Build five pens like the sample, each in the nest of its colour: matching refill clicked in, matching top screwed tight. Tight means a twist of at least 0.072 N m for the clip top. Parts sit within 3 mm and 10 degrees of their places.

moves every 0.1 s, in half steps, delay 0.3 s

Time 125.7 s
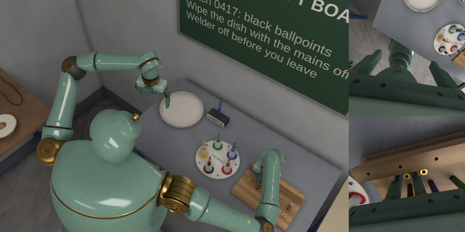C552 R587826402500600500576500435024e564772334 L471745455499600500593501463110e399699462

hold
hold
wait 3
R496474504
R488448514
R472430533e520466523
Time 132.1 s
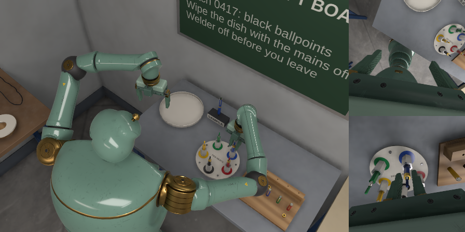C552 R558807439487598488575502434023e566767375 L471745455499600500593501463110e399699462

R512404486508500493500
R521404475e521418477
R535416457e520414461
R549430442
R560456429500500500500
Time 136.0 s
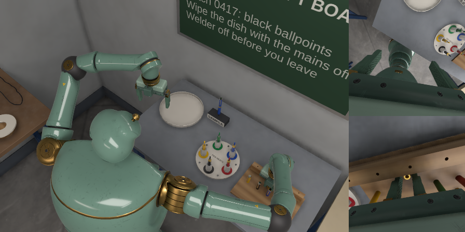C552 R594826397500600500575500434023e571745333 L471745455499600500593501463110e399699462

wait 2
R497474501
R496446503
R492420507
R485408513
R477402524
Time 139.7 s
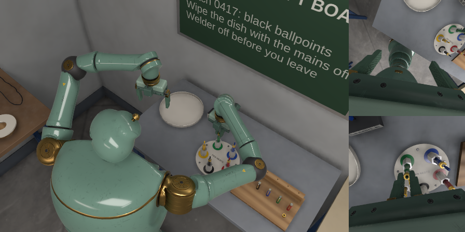C552 R543802453500600500576500435013e564759386 L471745455499600500593501463110e399699462

R501512498
R500520500
R500522500
R500516500e495516497
Re496510500
hold
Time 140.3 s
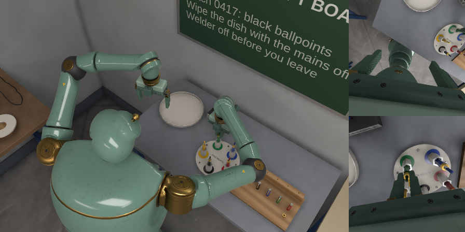C552 R543805453500600500576500435013e564760385 L471745455499600500593501463110e399699462

hold
R499498497500500500511
hold
hold
R500500500
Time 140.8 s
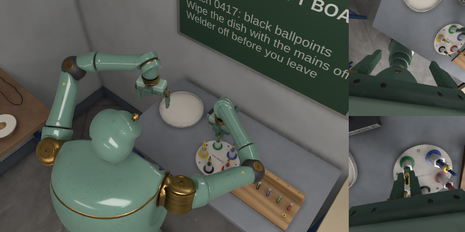C552 R543806453500600500576500435013e563762385 L471745455499600500593501463110e399699462

R500496500
R500474500
R502452496
R513444478
R529454454
R547472432
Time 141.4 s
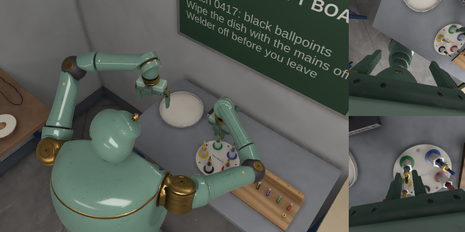C552 R543804453500600500576500435024e564761385 L471745455499600500593501463110e399699462

R558490419
R559504413
R560510411
R560512411
R562512410
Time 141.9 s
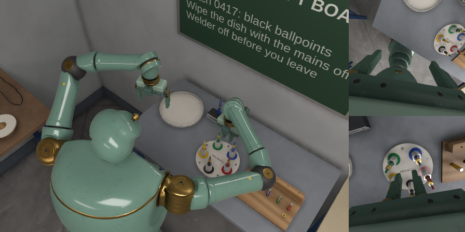C552 R552795441500600500576500435024e570754372 L471745455500600500593500463110e399699462

R562514412
R558514415
R558516415
R559518413
R559520413
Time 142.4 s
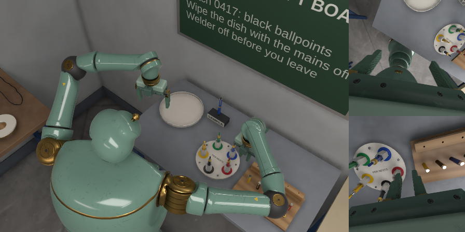C552 R568798417500600500576500435024e573748345 L471745455500600500593500463110e399699462

R561520414
R558522415
R558526415
R557528417
R557532417
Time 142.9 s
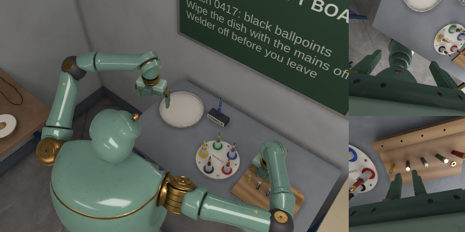C552 R583803395499600500576500435024e568735325 L471745455500600500593500463110e399699462

R555536420
R549540428
R537540449501500498500
R524538465
R511522483
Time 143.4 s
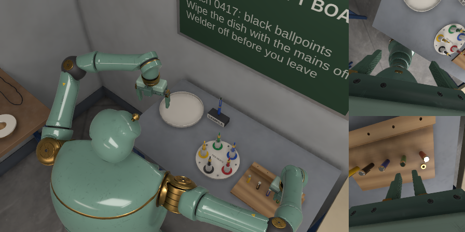C552 R599812372499600500576501435024e563727317 L471745455500600500593500463110e399699462

hold
hold
hold
R497514501
R497528501498502499500
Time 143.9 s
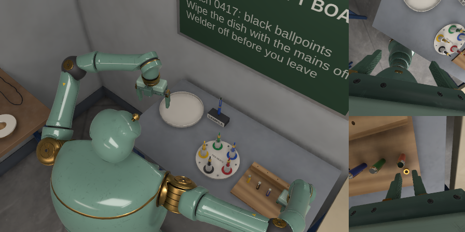C552 R604819364499600500576501435024e563728317 L471745455499600500593501463110e399699462

R498532499
R499526497
R498514499
hold
hold
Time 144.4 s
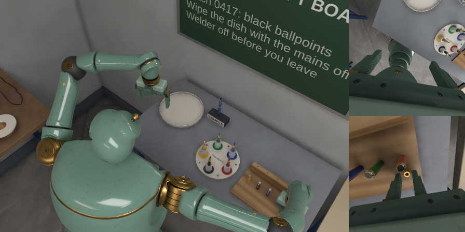C552 R604824364500600499575500434024e565730318 L471745455499600500593501463110e399699462

R500500500501500498476
hold
hold
hold
hold
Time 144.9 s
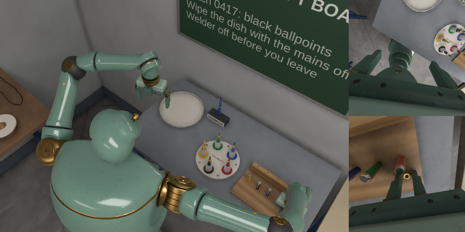C552 R604826364500600500575499434013e565731319 L471745455499600500593501463110e399699462

hold
R494474504
R487452513
R467440530e488486483
R449442548
R437448558
R433454563
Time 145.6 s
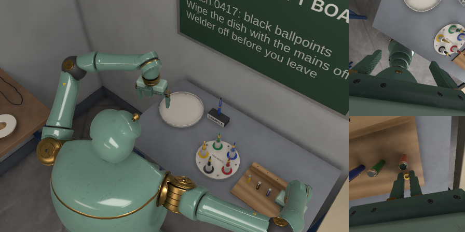C552 R603821365501600500575499434013e564728317 L471745455499600500593501463110e399699462

R431460566
R428462569
R428466569
R428468569
R427470571501500503500
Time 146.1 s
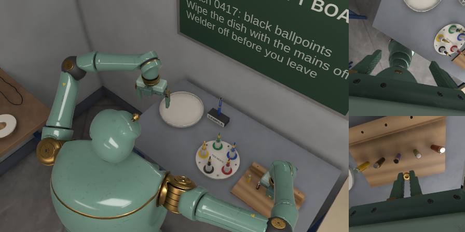C552 R587808381501600500575499434013e564727317 L471745455499600500593501463110e399699462

R428474569
R425476570
R427476571
R426478573e516566589
R424480572
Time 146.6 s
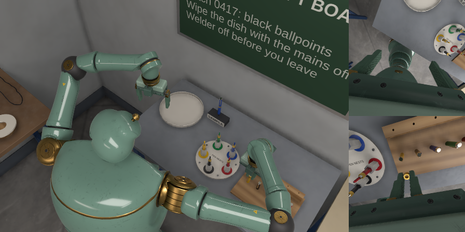C552 R568799400501600500575499434013e569736328 L471745455499600500593501463110e399699462

R424480572
R424484572499500502500
R426486573
R425490570
R426496568
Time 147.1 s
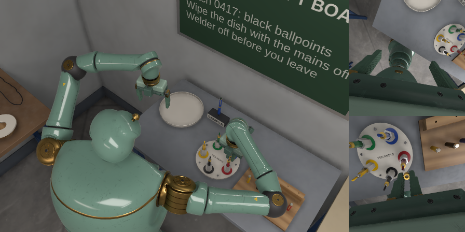C552 R549794419501600500575499434013e573752352 L471745455499600500593501463110e399699462

R431506566
R446516551e471522566
R463522533
R481518515
hold
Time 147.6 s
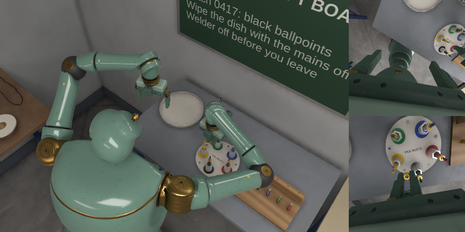C552 R530792438500600499575499434013e568755379 L471745455499600500593501463110e399699462

hold
hold
hold
hold
R501500498
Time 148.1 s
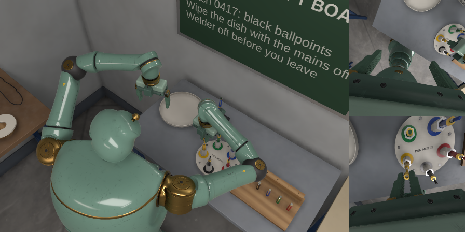C552 R525796442500600500575500434013e565759385 L471745455499600500593501463110e399699462

hold
R501498498
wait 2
R498510499
R498522499
R498528499
R500524500
R500514500
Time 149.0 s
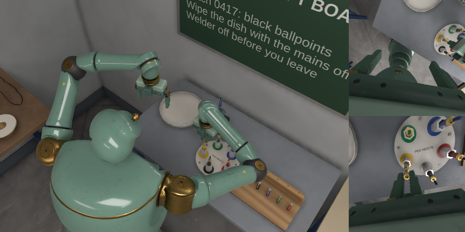C552 R525797442500600500575500434013e565759384 L471745455500600500593501463110e399699462

hold
R498500499
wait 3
R500506500
R500514500
R498522499
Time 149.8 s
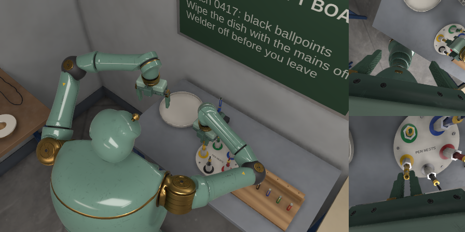C552 R525802442500600500575500434013e564762384 L471745455499600500593501463110e399699462

R498524499
R500514500
R500504500
hold
hold
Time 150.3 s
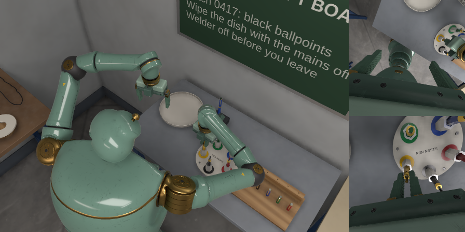C552 R525806442500600500575500434013e563765383 L471745455499600500593501463110e399699462

R498500499500500500511
hold
hold
hold
R501486498e499498502
R501464498e504482506
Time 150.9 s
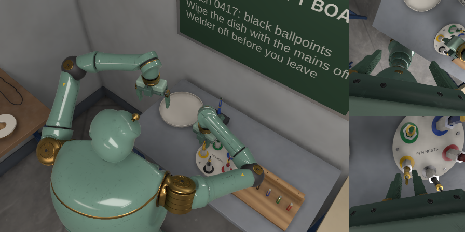C552 R525807442500600500575500434024e563766383 L471745455499600500593501463110e399699462

R503448499500484500500e507472508
R504448496500458500500
R513458488500434500500
R526474479500418500500
R538484470500410500500
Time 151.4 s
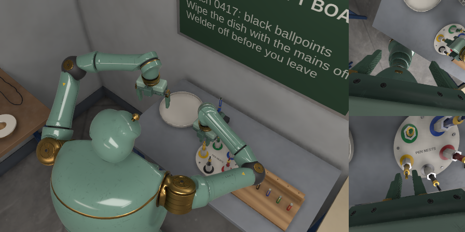C552 R525800442500600500578500438024e564762384 L471745455499600500593501463110e399699462

R546492462500408500500e518498451
R555496456500406500500e521494439
R561498450501408498500e520494429
R565502445501408498500e516496423
R571506444501406498500
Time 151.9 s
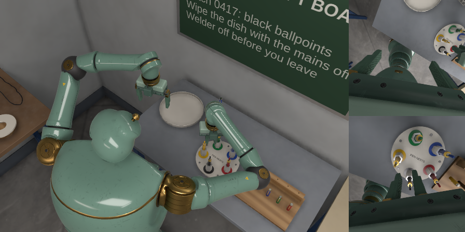C552 R532793436500600500600500506024e567761377 L471745455500600500593500463110e399699462

R571512442498406499500
R571514442499406497500
R570518445501408498500e495510426
R567522446501406498500e490514430
R561526450499406497500e486522442
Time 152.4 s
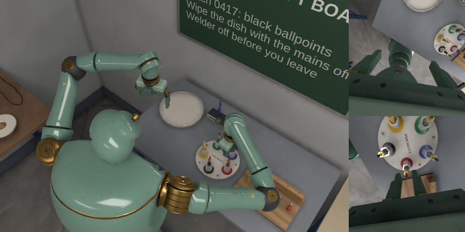C552 R550795422500600500560500580024e571760356 L471745455500600500593500463110e399699462

R553528457499406497500e481536457
R545532464498406499500e480540468
R534536472500410500500e478542476
R523534480501420498500e483532485
R513526488501438498500
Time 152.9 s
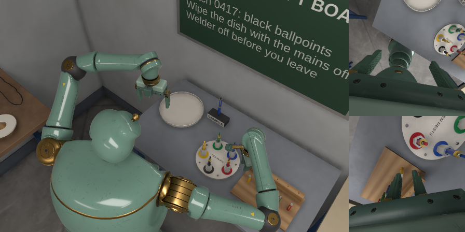C552 R567801409500600500479500598024e568765339 L471745455500600500593500463110e399699462

R504516496499462497500
R500508500498482499500
R498500499500496500500
hold
hold
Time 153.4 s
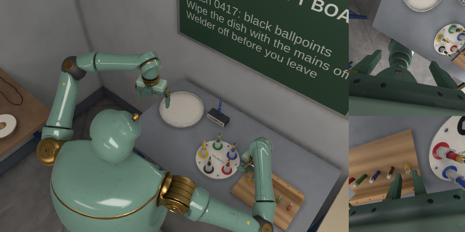C552 R572808404500600500425500567024e564774335 L471745455500600500593501463110e399699462

hold
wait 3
R499500502
hold
hold
hold
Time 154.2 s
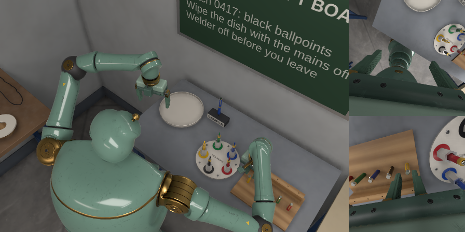C552 R572808404500600500424500565024e564774335 L471745455499600500593501463110e399699462

R498516499
R499534502498500499500e489522504
R499542502e488520501
R499538502e487520498
R500524500
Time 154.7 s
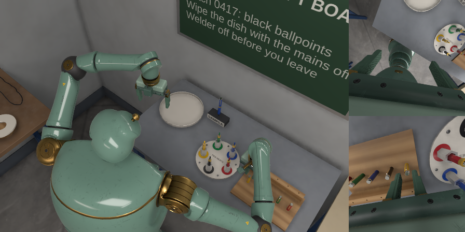C552 R572811404500600500424500565024e563775336 L471745455499600500593501463110e399699462

hold
hold
R498498499500500500476
hold
hold
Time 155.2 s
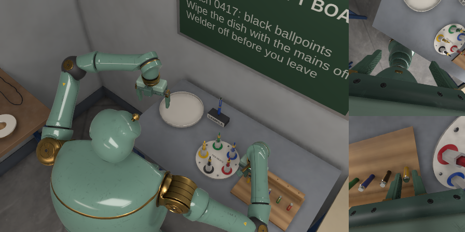C552 R572817405500600499424501565024e561779336 L471745455499600500593501463110e399699462

hold
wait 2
R500472500
R496444503500494500500
R486420511500472500500
R471408522500452500500e532438525
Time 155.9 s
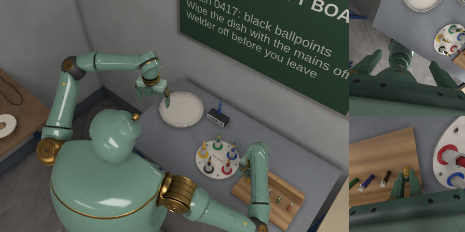C552 R572817405500600499424501565013e561779336 L471745455499600500593501463110e399699462

R454410535502444501500e530440538
R439420546502444501500e526448555
R429434554502446501500e519460574
R423444560501448503500e513470582
R417454564501450503500e506472592
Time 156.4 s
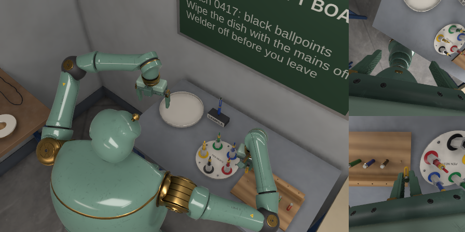C552 R567798409501600500409501541013e569764340 L471745455499600500593501463110e399699462

R413462566502450501500e499472596
R411470567502448501500e493470599
R411480567502444501500e484474599
R412494568502436501500e476484598
R417508564502432501500e470496588
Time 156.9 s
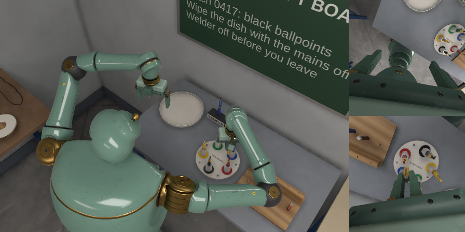C552 R547784425501600500400501495013e572755362 L471745455499600500593501463110e399699462

R439522546502438501500e475506559
R465528525502450501500e486514529
R484522510501470503500
hold
hold
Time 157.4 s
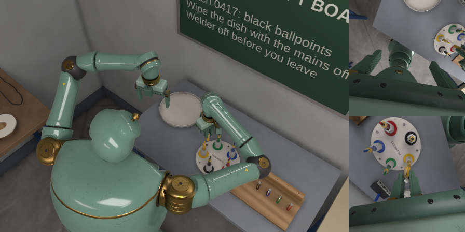C552 R526784441501600500418500443013e566751385 L471745455499600500593501463110e399699462

hold
R499510502501500498500
R498520504499500497500
R499526502
R498526499
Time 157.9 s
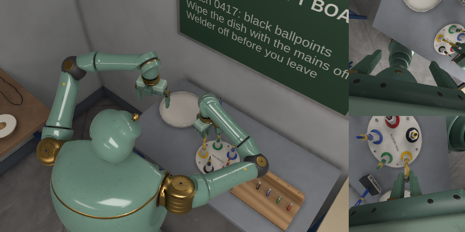C552 R524787442499600500426500433013e565753386 L471745455500600500593501463110e399699462

R498516499
hold
R500500500
hold
hold
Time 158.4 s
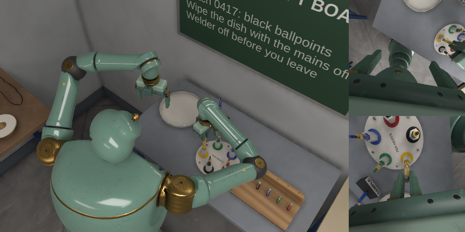C552 R524793443501600499426500433013e564757386 L471745455499600500593501463110e399699462

R502500496
R500504496
R499506497
R501508498
R501508498
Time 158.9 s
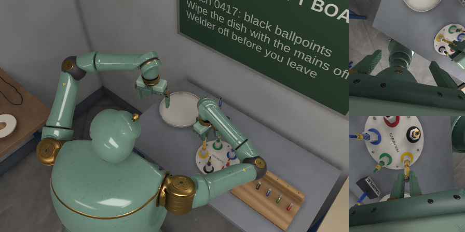C552 R525793443501600500426500433013e564757386 L471745455499600500593501463110e399699462

R500508500500506500500
R500504500500544500500
R498502499500584500500
R500502500500606500500
R500502500500610500500
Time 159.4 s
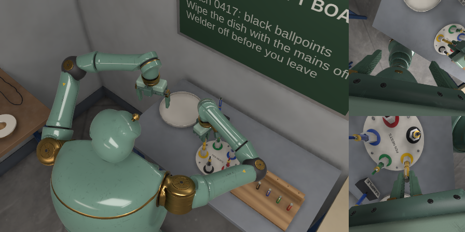C552 R525795442500600500425500434013e564759385 L471745455500600500593501463110e399699462

R498502499501610498500
R499502497501608498500e503480499
R501502498500610500500
R501502498500612500500
R500502500498610499500
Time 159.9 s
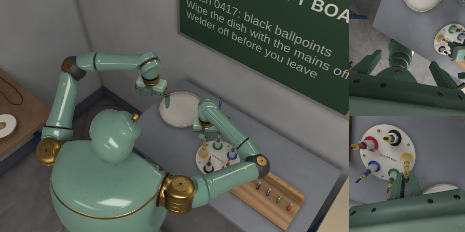C552 R524795442501600500401501517013e566751385 L471745455499600500593501463110e399699462

R500502500498610499500
R500502500500608500500
R499502497500608500500
R499502497500608500500
R498502499498608499500
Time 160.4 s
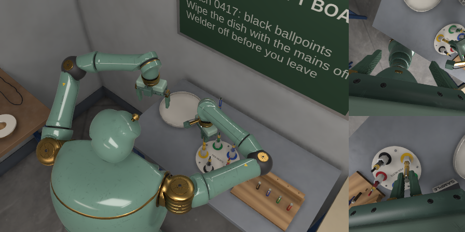C552 R525795442501600499462501592013e567745385 L471745455499600500593501463110e399699462

R498502499498608499500
R498502499500608500500
R499502497500608500500
R501502498500608500500
R500502500500610500500
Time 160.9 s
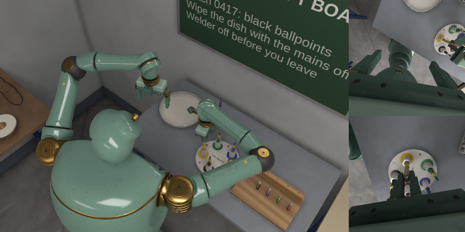C552 R525795442501600499558500582013e567739385 L471745455499600500593501463110e399699462

R498502499500610500500
R498502499500608500500
R500502500500600500510
R500502500499564502500
hold
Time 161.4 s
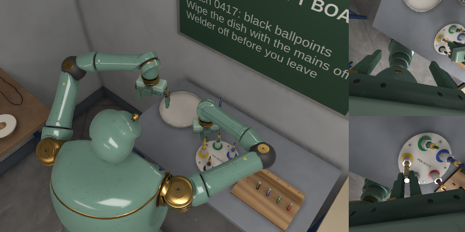C552 R525795442501600499600499495013e567733385 L471745455499600500593501463110e399699462

hold
R499498497500492500500
R498500499500456500500
R498500499500416500500
R500500500500396500500
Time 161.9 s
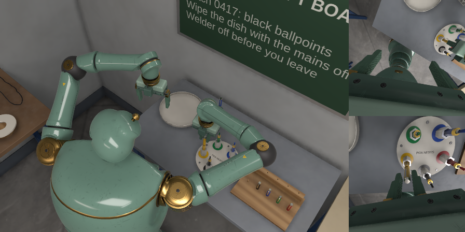C552 R525795442500600499586500449023e566730385 L471745455499600500593501463110e399699462

R501500498500392500500
R501500498500394500500
R498498499500394500500
R498498499500394500500
R498500499500394500500
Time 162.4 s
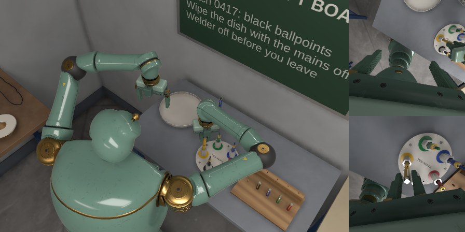C552 R525796442500600499598500517023e567734385 L471745455499600500593501463110e399699462

R501500498500394500500
R501500498500394500500
R500500500500394500500
R498500499500394500500
R498500499500394500500
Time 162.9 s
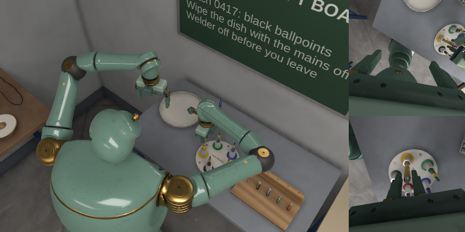C552 R525795442501600499540501591023e567740385 L471745455500600500593501463110e399699462

R498500499500394500500e497530501
R500500500500394500500
R501500498500394500500
R501498498500394500500
R498498499500394500500
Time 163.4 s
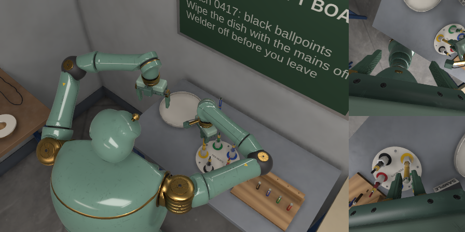C552 R524795442501600499447501585023e567746385 L471745455500600500593501463110e399699462

R498500499499392502500
R500500500499400502500
R500500500500436500500
hold
hold
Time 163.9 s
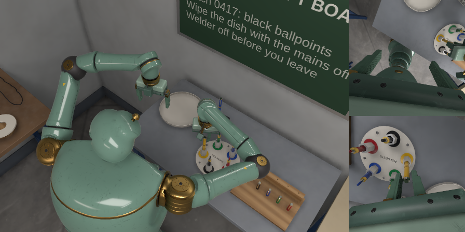C552 R524795442501600499400501503023e566753385 L471745455500600500593501463110e399699462

R501498498500500500500
R501498498500500500478
hold
R498500499
hold
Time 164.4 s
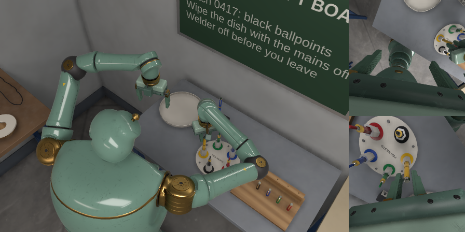C552 R525795442501600499403501474023e565755385 L471745455500600500593501463110e399699462

hold
hold
hold
hold
R500500500500524500500
R500500500500566500500
